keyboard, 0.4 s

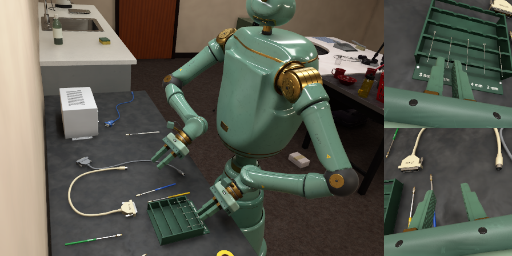R -52 724 1001, -67 60 -44, -53 3 85, 40. L 123 776 795, -74 59 -31, -39 0 92, 13. Camera 816, 6 49 87, 99 -11 0

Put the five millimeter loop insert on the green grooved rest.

L> d36 r45 s5 z17
